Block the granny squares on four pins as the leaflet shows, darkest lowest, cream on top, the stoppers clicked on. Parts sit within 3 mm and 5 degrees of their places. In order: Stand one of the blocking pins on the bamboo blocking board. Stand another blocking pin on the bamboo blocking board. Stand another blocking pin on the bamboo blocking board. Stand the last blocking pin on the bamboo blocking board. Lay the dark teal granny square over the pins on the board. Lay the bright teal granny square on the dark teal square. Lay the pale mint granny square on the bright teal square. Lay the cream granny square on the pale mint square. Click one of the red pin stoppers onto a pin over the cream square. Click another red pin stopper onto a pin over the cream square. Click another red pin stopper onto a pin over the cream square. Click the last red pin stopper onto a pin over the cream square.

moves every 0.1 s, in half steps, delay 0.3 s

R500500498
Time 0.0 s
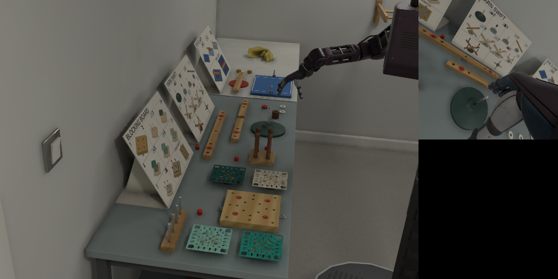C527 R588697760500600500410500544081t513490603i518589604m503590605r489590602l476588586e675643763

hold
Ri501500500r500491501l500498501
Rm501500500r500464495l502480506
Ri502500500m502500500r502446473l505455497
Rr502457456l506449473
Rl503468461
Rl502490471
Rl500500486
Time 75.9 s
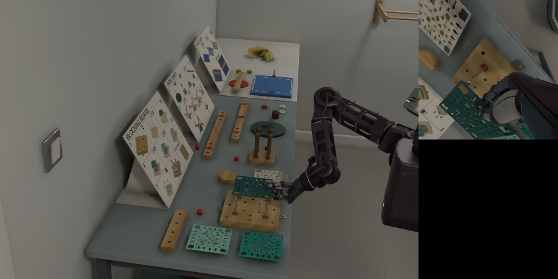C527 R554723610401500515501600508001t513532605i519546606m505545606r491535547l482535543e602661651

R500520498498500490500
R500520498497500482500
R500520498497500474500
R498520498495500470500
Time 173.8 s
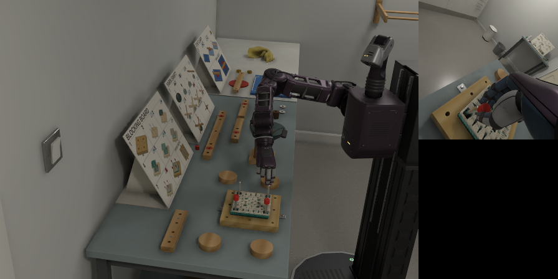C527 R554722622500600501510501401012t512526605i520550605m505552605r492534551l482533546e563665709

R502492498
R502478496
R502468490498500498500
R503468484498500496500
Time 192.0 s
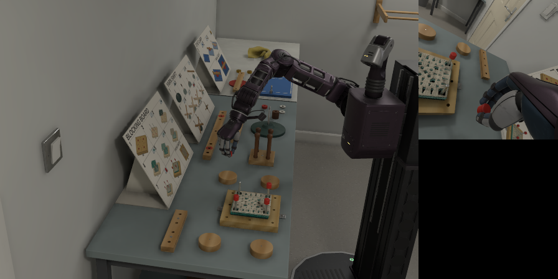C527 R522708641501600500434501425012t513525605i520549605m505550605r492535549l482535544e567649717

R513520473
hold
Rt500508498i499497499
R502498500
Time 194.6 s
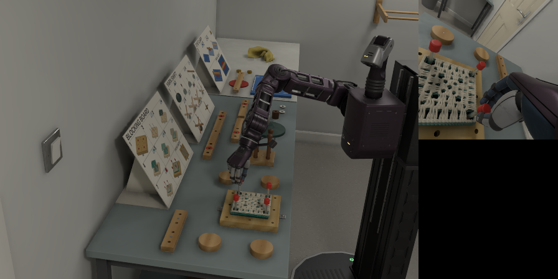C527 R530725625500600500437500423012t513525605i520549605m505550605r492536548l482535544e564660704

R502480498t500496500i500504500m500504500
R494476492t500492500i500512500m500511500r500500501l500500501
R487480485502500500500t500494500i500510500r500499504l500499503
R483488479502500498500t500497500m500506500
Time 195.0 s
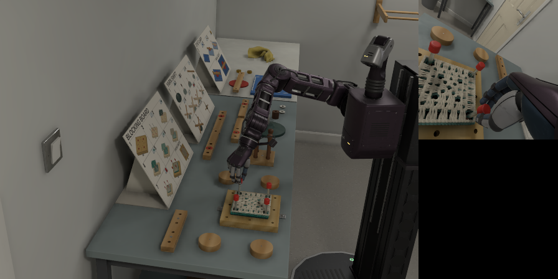C527 R530723625500600500437500423015t513523605i520550605m505551605r492536548l482535544e564659705

R483494479502500498500r500498505l501498504
R489498487t500501500
Rr500499503l501499502
R502500498l500500501
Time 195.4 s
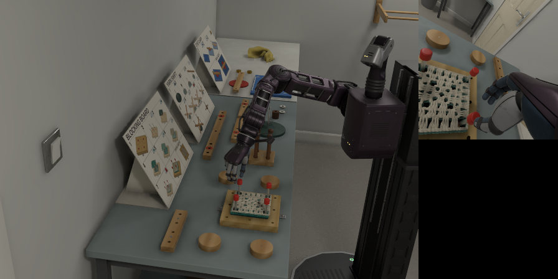C527 R528720622501600501437501423031t513517605i520560605m505561605r492535552l482534547e565659702

Rl500500501
hold
R502502498
R502510498
R502516498
R500518500
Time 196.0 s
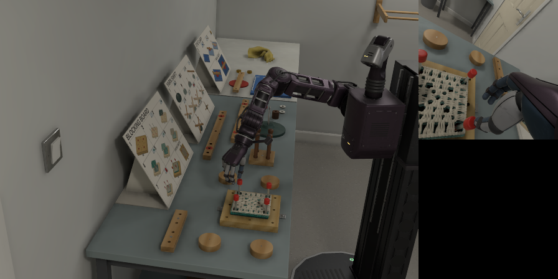C527 R526720621501600501436502423030t513518605i520560605m505561605r492534555l482533550e565661700

R500522502
R498524502
R498522500
hold
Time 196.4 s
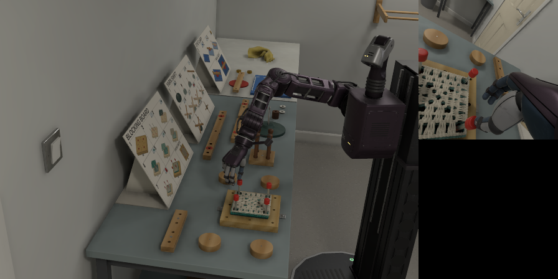C527 R526721621501600501436501423029t513518604i520560605m505561605r492534555l482533550e564662700

R498516498t500499501
R498506498
R502496502
R510490508
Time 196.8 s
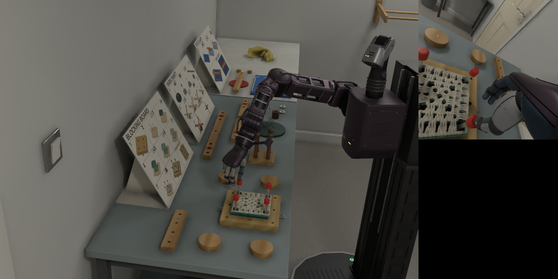C527 R527722621501600501437502423029t512518604i520561605m505561605r492534555l482533550e564662700

R517490517498500504500e503474522
R525500521e503476526
R523514519498500502500e501488522
R514526509e498504510
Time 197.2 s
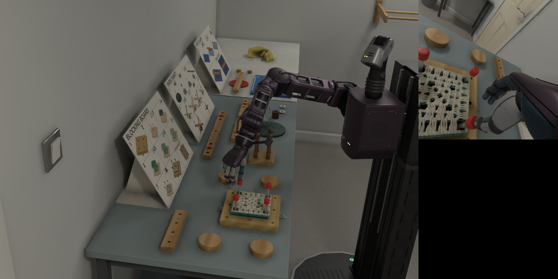C527 R527721622501600501437502423030t512517605i520561605m505561605r492534555l482533550e564661701

R504522502e498508502
R502512498
hold
R502500500
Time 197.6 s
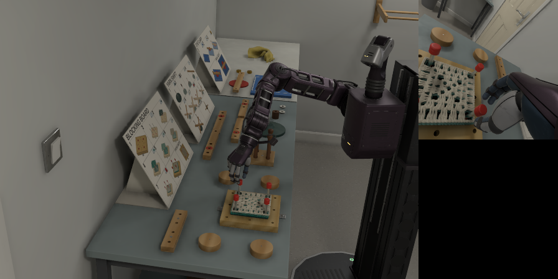C527 R531723626500600500437500423030t512518605i520561605m505561605r492534555l482533550e565658705

hold
Rt500507499i500495500m500495500
hold
Ri500495500m500495500
Rt500504500i500495500m500495500
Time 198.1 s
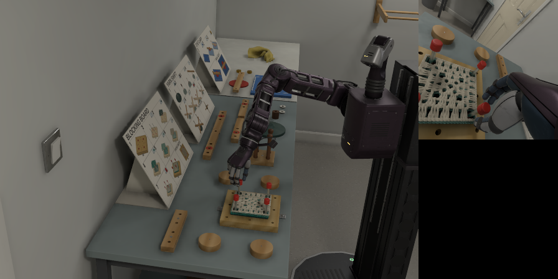C527 R531725625500600500437500423030t512518605i520560605m505560605r492534555l482533550e564659705

Ri500495500m500495500
Rt500503500i500495500m500495500
Rt500504500i500495500m500495500
Rt500499500m500499500
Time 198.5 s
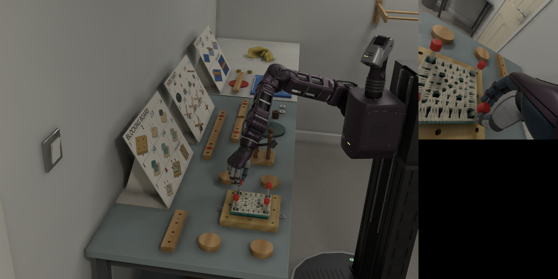C527 R531725626500600500437500423016t513525604i520554605m505554605r492534555l482533550e564659705

Rt500505499i500498499m500498499
Rt501507498m500498498r500500498l500500498
R502498500t501510498i499498499m500497499
R502490500t501508498i499497499m500496499r500500497
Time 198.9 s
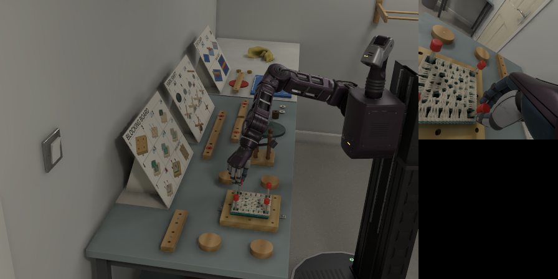C527 R531725626500600500437500423013t512524605i520550606m505551606r492534555l482533550e564659705

R502482500i499496499l501500498
R502482502r500500498
R500488506
hold
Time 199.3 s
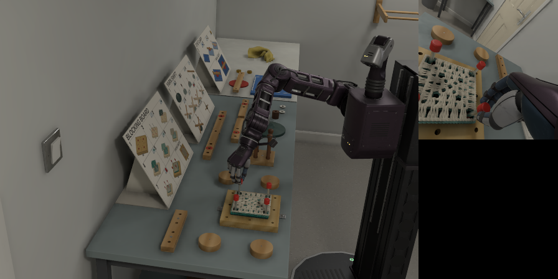C527 R531724626500600500437500423012t513527604i520551606m505551606r492534553l482533548e564659705

Rr499501499l500501499
hold
hold
R502484498
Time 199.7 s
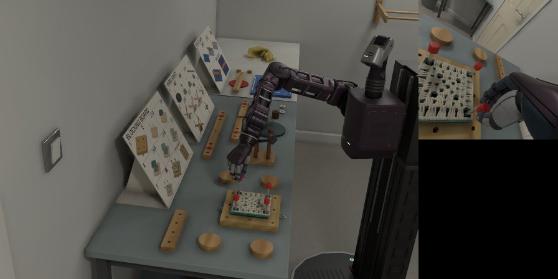C527 R530722627500600500437500423012t513526605i520550605m505551606r491534551l482533546e565658706

R498472498498500500500
R492466494494500498500
R486470491492500496500
R490480494
R496492496496500500500
R502498498
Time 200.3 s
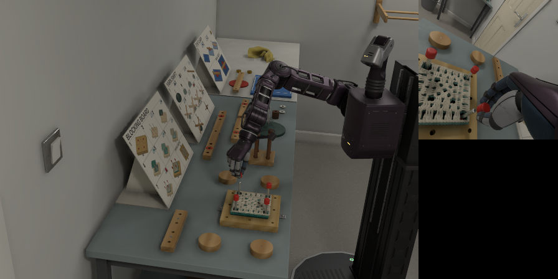C527 R530718626500600498437499423012t513526605i520550605m505551606r491534551l482534546e565657707

hold
hold
R512512501
R520524501e500496500
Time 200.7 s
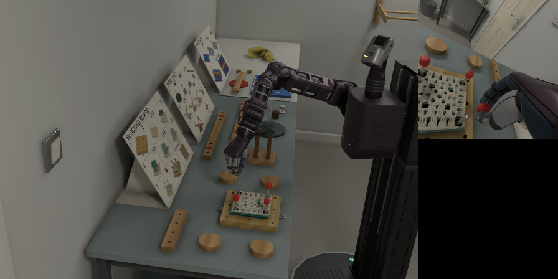C527 R528715625502600495437497423012t513526605i520550605m505551606r491534551l482534546e565658707

R516530501e500500498
R508528500
R502524500
R502518500
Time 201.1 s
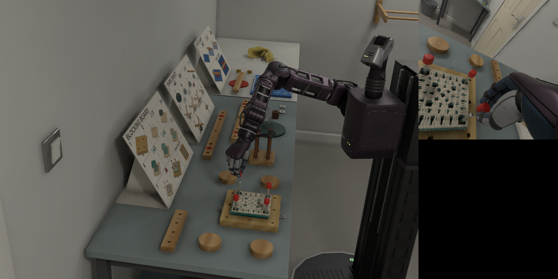C527 R530718625502600495436497423012t513526605i520550605m505551606r491534551l482534546e565658708

R502516498
R502514498
R502510500
hold
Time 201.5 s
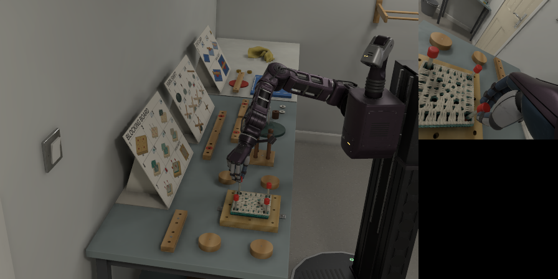C527 R530722626502600495437497423012t513526605i520550605m505551606r491534551l482534546e564659707

hold
R502498498
hold
hold
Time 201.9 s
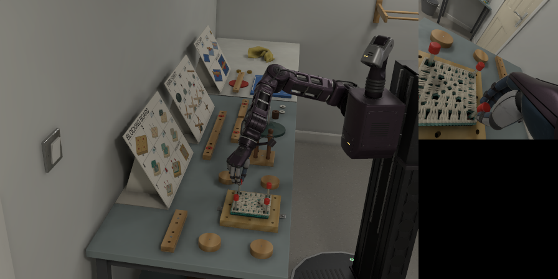C527 R530725626502600495437497423011t513526604i520550605m505550606r491534551l482534546e564660707

Rt500506498r500501499l500500499
R502494500t500503499i500499499m500498499
R502488498t500499500i500501500m500501500r500500501l500500501
R500480498t500498500i500503500m500503500r500499501l500500501
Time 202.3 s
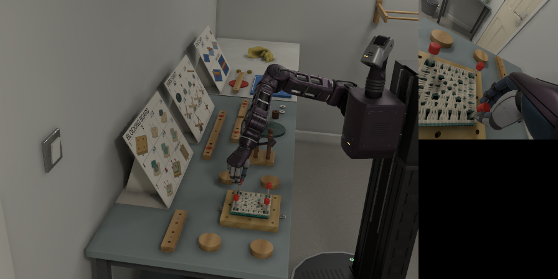C527 R530725626502600495437497423011t513526604i520550605m505550606r491534551l482534546e564660707

R494478490504500500500t500496500i500505500m500505500
R487480483506500500500t500491500i500510500m500511500r500500501l500500501
R483488477508500500500t500494500i500508500m500508500r500500502
R483496477508500502500r500499504l500500501
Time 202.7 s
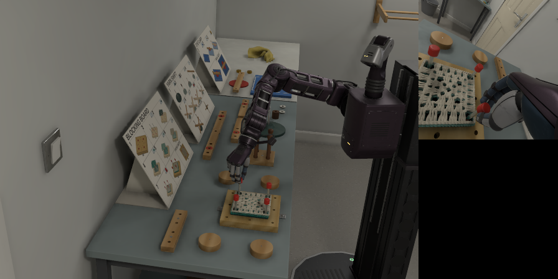C527 R530723625502600495437497423014t513525605i520552605m505552606r491535551l482534546e564660707

R489498483506500502500i500501500r500499503l500500501
Rr500500502l500500501
Rr500500501l500500501
Rl501500501
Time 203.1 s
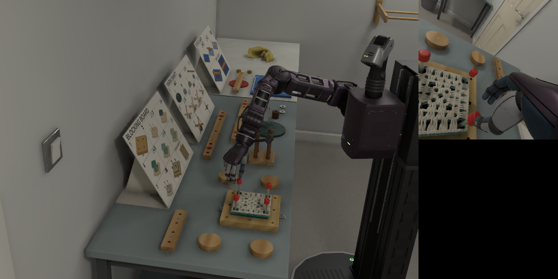C527 R527720622502600499437501423030t512518605i520560605m505561606r491534552l482534547e564660701

Rl501500501
hold
Rl500500501
hold
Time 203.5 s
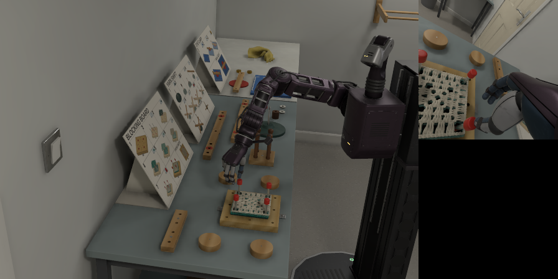C527 R526720621501600501437502423031t512518604i520561605m505561606r492534555l482534548e565661700

Rm500499499
R502500500
R502508498l500499501
R502516498
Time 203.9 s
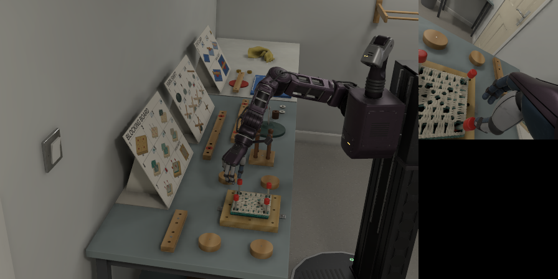C527 R526720621501600501437501423031t512518604i520561605m505561606r492533555l482534549e565661700

R500518500
R500520502
R500522502
R498524500
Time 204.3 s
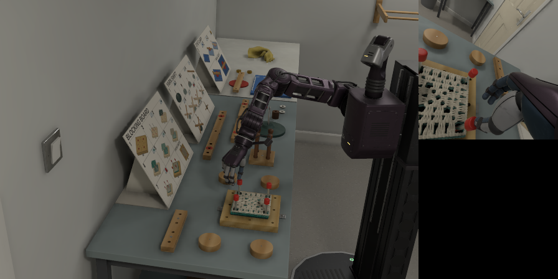C527 R526721621501600501437501423029t513518604i520561605m505560605r492533555l482533550e564662700

hold
R498518500t500497501
R500510500
R502500500t500497502e502488502
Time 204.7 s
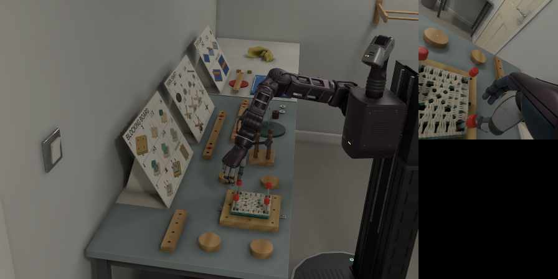C527 R526722621501600501437501423028t513520604i520561605m505560605r492533555l482533550e564662700

R506492504
R515488513
R523496521498500502500
R525508523498500504500t500501499
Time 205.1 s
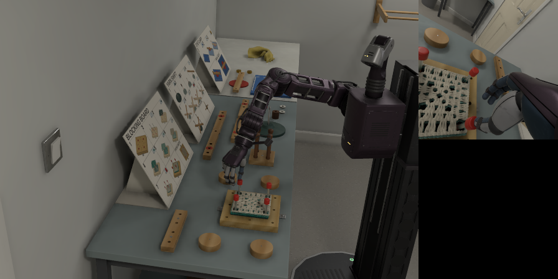C527 R527721621501600501437502423031t513517605i520561605m505560605r492533555l482533550e564662700

R517522515
R506524504t500501499
R502516498
hold
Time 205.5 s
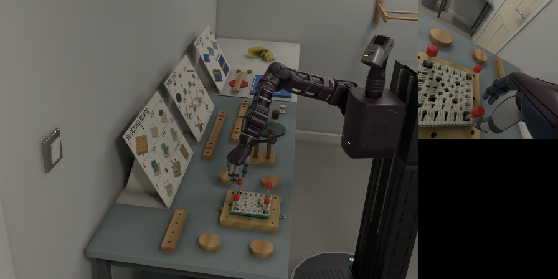C527 R530722625500600500437500423031t513517605i520561605m505560605r492533555l482533550e565658704

hold
hold
Rt500501500i500499500
Rt500505500i500495500m500496500
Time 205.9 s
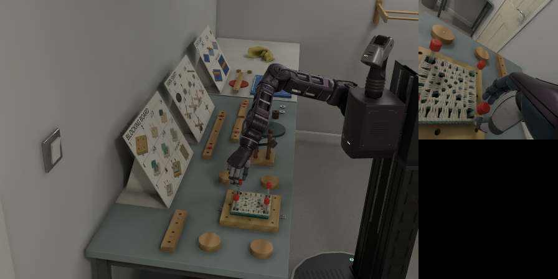C527 R531725626500600500437500423030t513518604i520561605m505560605r492533555l482533550e564659705

hold
Rt500505500i500495500m500496500
Rt500504500i500495500m500496500
Rt500504500i500495500m500496500
Rt500504500i500495500m500496500
Rt500504500i500494500m500496500
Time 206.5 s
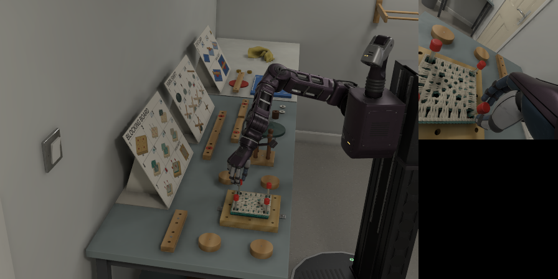C527 R531725626500600500437500423021t513523604i520556605m505556605r492533555l482533550e564659705

Rt500499500i500499500m500496501
Rt500502499i499498499m499500500
Rt500508498i499497499m500499499r500500499l501500499
Ri499496499r500500498l501500498
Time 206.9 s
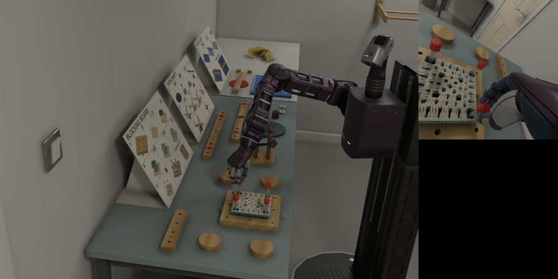C527 R531725626500600500437500423013t513525605i520551606m505552605r492533555l482533550e564659705

Rm500498499r500500497
R502494498l501500498
R502486498r500500498l500500498
R500482502r500500498l500500498
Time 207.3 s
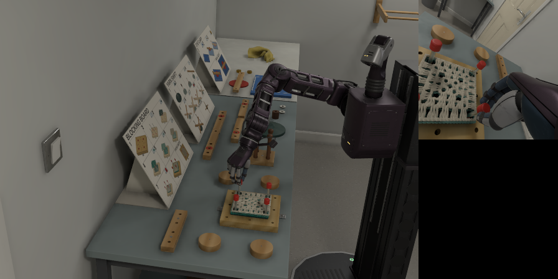C527 R531725626500600500437500423012t512526604i520551606m505552605r492533554l482533549e564659705

R500486506
R502492506
R502496504t502506499m500497499r500501499l500501499
hold
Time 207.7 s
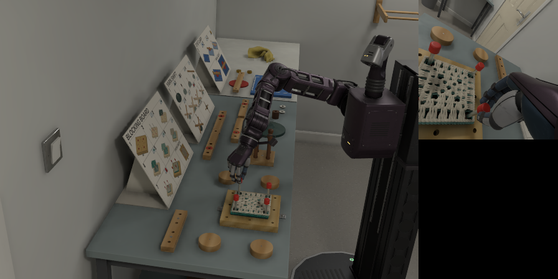C527 R531723626500600500437500423012t512527605i520550606m505552605r492533552l482533547e564658705

hold
hold
R502500498
R504504494
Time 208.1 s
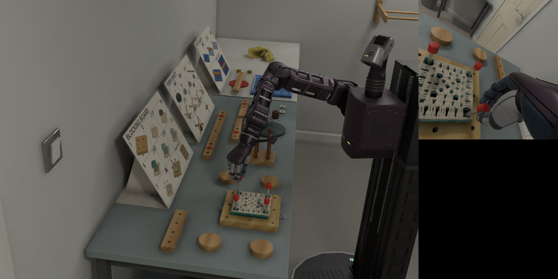C527 R530722627500600500437500423012t513526605i520550606m505552605r492534550l482534546e565658706

R504510490
R504514492
R502514496e500504494
R502510498e500502494
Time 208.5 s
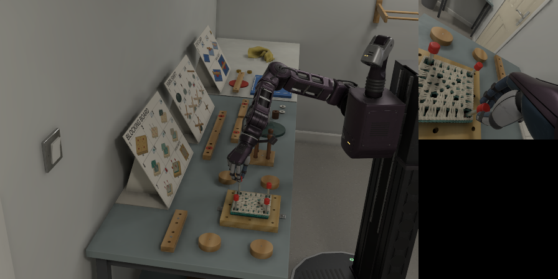C527 R531722626500600500437500423012t513526605i520550606m505551605r492534550l482534545e565658706

Rt500506498r500501499e502498500
R502500500
hold
hold
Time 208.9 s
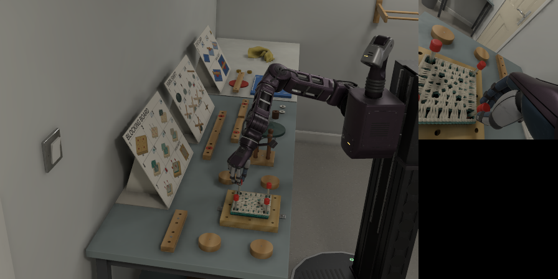C527 R531725625500600500437500423012t513526605i520550606m505551605r492534550l482534545e564659704

R502498500t500503499i500498499m500499499
R502494500t500500501i500501500m500499500
R502484498t500498500i500502500m500502500
R502470498t500496500i500504500m500505500
R504452500t500491499i500511500m500510500r500500501l500500501
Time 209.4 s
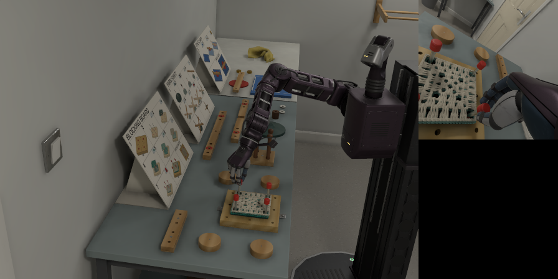C527 R531725626500600500437500423012t513526605i520550606m505551605r492535549l482534545e564659704

R506438502t500493500i500509500m500507500
R514430509t500496500r500500502e513460517
R523422513i500501500l500500501e517452523
R533418522r500500502l500500501e521448531
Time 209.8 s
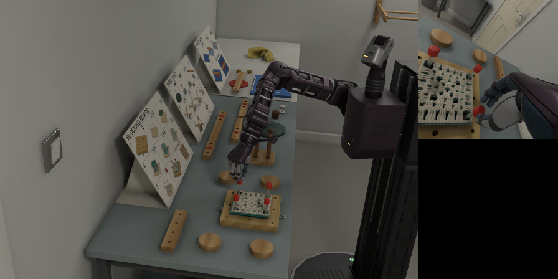C527 R531719626500600500437500423022t512521605i520555606m505557605r492535550l482534546e565656705

R537422524l500500501e522452535
R531438522t500501500r500500502l500500501e519462529
R523456513l500500501
R512478505r500499503l501499503
